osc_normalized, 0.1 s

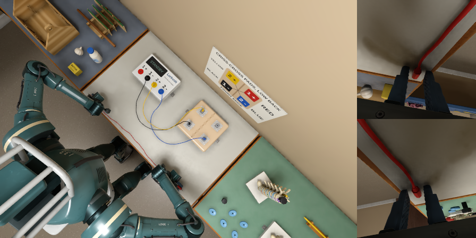R 257 -363 16, -1 -69 -73, 100 -1 0, 23. L 260 384 16, 1 68 -73, -100 1 0, 24. Base. Camera 410 -205 1177, 11 10 -99, 70 -71 0

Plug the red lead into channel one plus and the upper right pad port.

[0.000, 0.002, 0.003, 0.000, 0.000, 0.000, 0.98, 0.001, 0.002, 0.000, 0.000, 0.000, 0.000, 0.97, 0.000, 0.000, 0.000]
